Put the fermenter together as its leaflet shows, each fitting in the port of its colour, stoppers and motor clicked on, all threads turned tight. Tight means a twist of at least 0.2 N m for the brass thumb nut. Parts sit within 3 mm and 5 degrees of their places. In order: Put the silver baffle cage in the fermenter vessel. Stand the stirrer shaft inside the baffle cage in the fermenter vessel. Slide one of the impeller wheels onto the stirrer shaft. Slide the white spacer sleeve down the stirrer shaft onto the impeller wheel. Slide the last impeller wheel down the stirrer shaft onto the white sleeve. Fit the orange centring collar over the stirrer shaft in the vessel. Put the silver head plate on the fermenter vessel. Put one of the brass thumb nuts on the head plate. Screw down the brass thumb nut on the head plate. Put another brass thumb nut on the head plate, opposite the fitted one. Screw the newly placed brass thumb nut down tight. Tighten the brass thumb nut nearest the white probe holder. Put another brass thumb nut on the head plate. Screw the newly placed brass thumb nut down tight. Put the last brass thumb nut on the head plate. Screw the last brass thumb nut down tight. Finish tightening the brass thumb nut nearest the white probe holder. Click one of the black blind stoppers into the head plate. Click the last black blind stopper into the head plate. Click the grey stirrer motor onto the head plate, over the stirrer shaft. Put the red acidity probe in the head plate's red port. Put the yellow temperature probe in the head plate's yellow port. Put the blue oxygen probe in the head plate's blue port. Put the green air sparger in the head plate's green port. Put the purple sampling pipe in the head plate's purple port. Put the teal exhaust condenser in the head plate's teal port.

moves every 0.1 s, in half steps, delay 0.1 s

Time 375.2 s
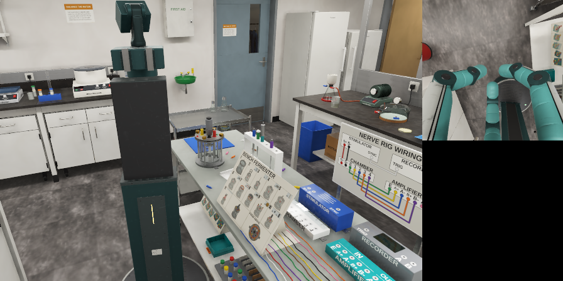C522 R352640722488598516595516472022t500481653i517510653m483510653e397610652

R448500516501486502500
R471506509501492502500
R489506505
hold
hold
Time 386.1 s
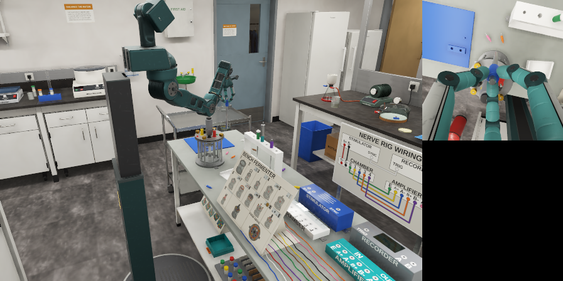C522 R518616700510598516508515401013t500486652i513508652m488507652e489610635

R398490504
R405492501499498503500
R428498498
R454504497498500501500
R479512499
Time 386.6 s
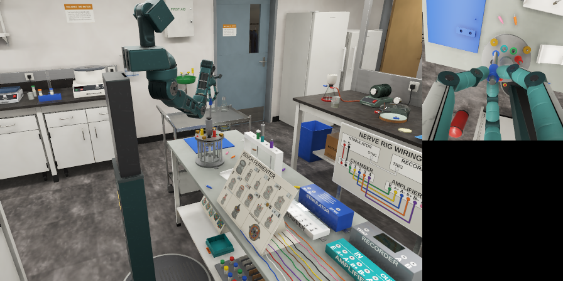C522 R497615700509598515508514401013t500486652i513508652m488507652e478614638

R494516501
hold
R502504499
Ri474483481
Ri474483481
Ri474483481
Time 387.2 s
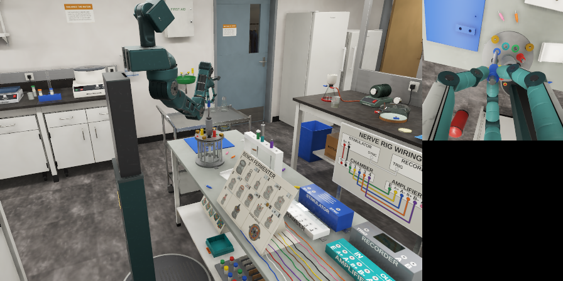C522 R496617700509599515508514401013t500486652i513508652m488507652e477616638

R499506498i474483481
R497514499499500498500i474483481
R497518499i474483480
R497518499501500497500i474483480
R500516500501500497500i474483481
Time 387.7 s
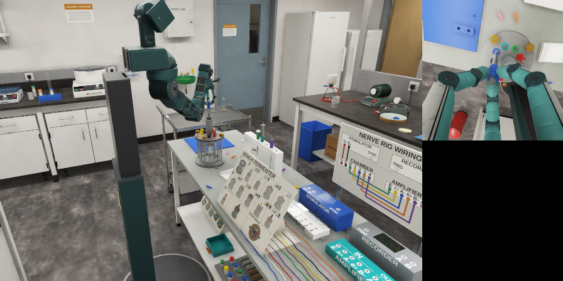C522 R496621700510598515508514401013t500486652i513508652m488507652e476618636

R500516500i474483481
R500512500i474483481
R499508498i474483481
R499504498i474483481
Ri474483481
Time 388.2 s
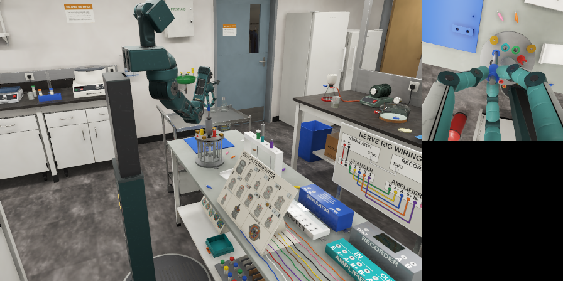C522 R496624700510598515508514401013t500486652i513508652m488507652e475620635

Ri474483481
Ri474483481
R500500500i474483481
R500508500i474483481
R500520500i474483481
R500540500i474483481
R500558500i474483481
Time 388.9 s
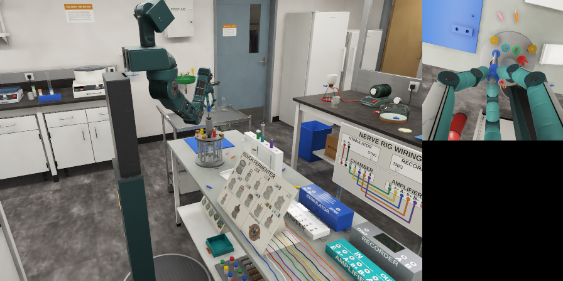C522 R496627700511598515509514401013t500486652i513508652m488507652e474623633

R499570498i474483481
R499574498i474483481
R500574500i474483481
R500572500i474483481
R500572500i474483481
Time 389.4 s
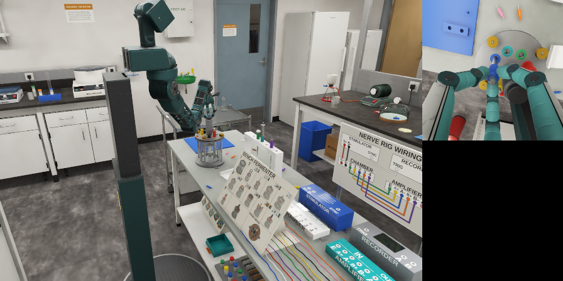C522 R496646700510598514508514401013t500486652i513508652m488507652e471632625

R499566498i474483481
R499548498i474483481
R500530500i474483481
R500514500i474483481
Ri474483481
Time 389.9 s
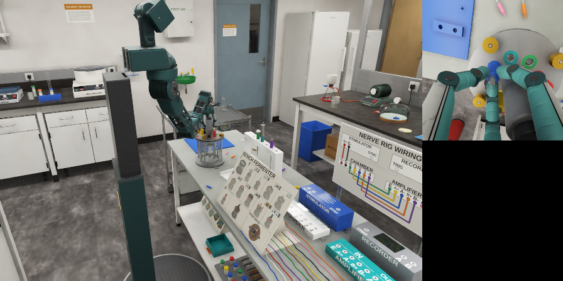C522 R496660700510598514508514401013t500486652i513508652m488507652e469636620

Ri474482481
Ri474482481
R500500500t500516492i480486487m519489488
Rt500506498i493495497m507496497
Rt500499500i501500500m499500500
Rt500499500
Rt500498499i501501499m499501499
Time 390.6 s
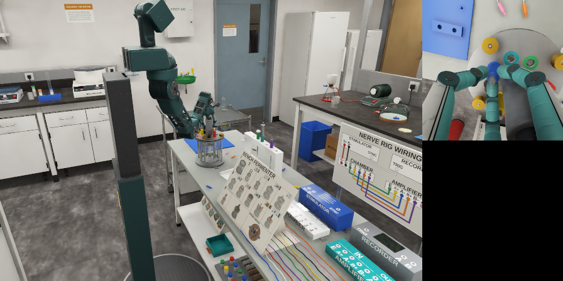C522 R496660700510598515508514401016t500484653i515509653m486508653e469636620

Rt500498499i501501499m498501499
hold
Ri501501500
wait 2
R500496500m499500501
R500478500t500499501
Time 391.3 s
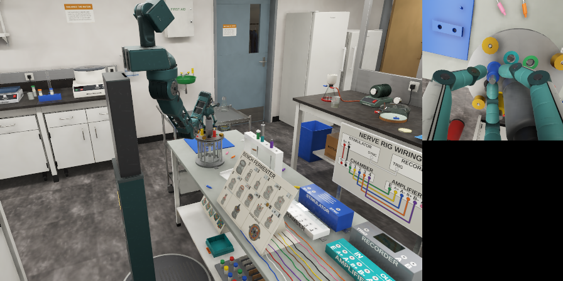C522 R496660700510598515508514401021t500482652i517510652m484509652e469636620

R502458499
R501438497
R502426499
R511432504
R524446509
